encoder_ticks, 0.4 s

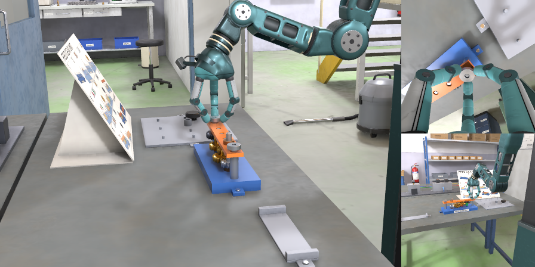R joints 20 10 101 16 -75 155, 480 -117 98, 0 -1 -100, -100 -10 0, 26, tips 0 -22 152, 17 10 151, -18 11 152. Torso joints 839. Camera 1050 1047 429, -40 -87 -28, -91 42 -2
2279,2166,3202,2235,1191,3813,26,0,-22,152,17,10,151,-18,11,152,839

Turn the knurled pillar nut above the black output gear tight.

2339,2249,3080,2491,952,3313,30,0,-23,152,19,11,151,-19,11,152,839
